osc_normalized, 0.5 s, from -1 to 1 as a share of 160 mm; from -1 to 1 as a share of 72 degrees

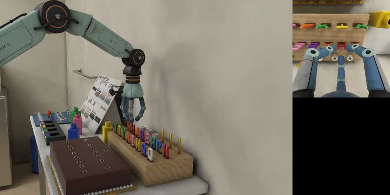R 608 125 145, -1 0 -100, 49 87 0, 26, tips 0 -21 147, 18 10 147, -18 10 147. Base. Camera 175 -924 433, 42 89 -17, 91 -42 2

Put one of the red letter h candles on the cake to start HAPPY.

[-0.005, 0.012, -0.101, 0.000, 0.000, 0.000, 0.64, 0.000, 0.000, 0.000, 0.000, 0.000, 0.000, 0.000, 0.000, 0.000, 0.000, 0.000, 0.000]
